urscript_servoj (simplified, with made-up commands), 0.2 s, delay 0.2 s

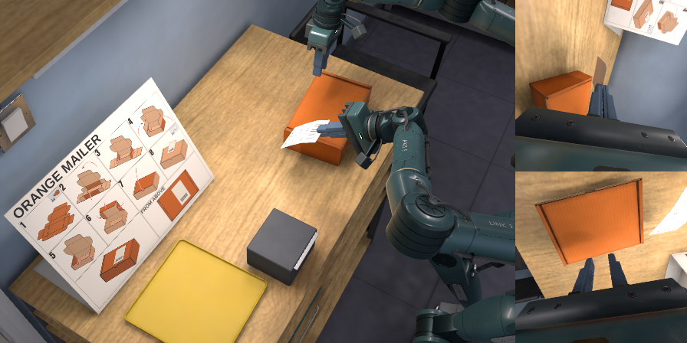R joints 96 23 -84 49 98 -95 34, 616 -182 172, 0 17 -99, 11 98 17, 26. L joints 106 21 -110 110 39 -68 7, 555 9 169, 83 -15 -54, 53 -11 84, 0. Torso joints 362. Base. Camera 429 838 1143, 19 -56 -81, -95 -32 0
right: servoj([1.6713, 0.4016, -1.4741, 0.8626, 1.7061, -1.6521, 0.5920])
right: rq_move(195)
left: servoj([1.8486, 0.3658, -1.9203, 1.9166, 0.6743, -1.1821, 0.1185])
left: rq_move(255)
set_torso([0.362])
set_base([0.000, 0.000, 0.0000])

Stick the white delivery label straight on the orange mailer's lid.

left: servoj([1.7433, 0.0195, -1.9203, 1.7097, 0.5012, -1.3730, 0.2998])
left: rq_move(254)
